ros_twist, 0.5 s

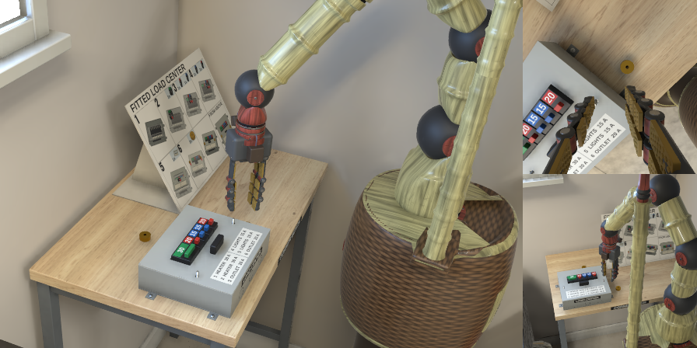R 407 226 120, 0 1 -100, -65 -76 -1, 42. Camera -97 1357 975, 32 -78 -53, -90 -43 10

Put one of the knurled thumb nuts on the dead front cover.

twist: {linear: {x: 0.004, y: -0.079, z: -0.072}, angular: {x: 0.00, y: 0.01, z: 0.88}}
gripper: {position: 0.042}
